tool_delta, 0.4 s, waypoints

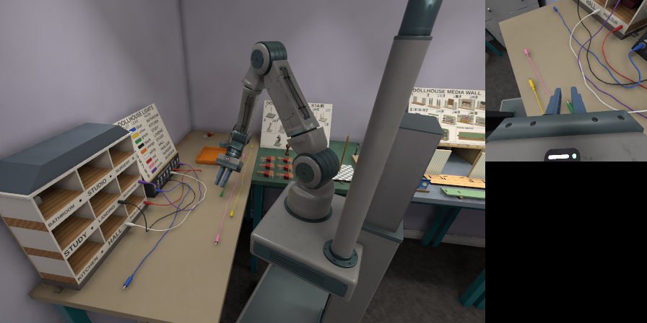R -87 546 787, -39 72 -58, -83 0 56, 19. Base. Camera 1426, 1 49 87, 100 -2 0

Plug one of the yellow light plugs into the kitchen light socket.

R508408539537500462500 B500500500
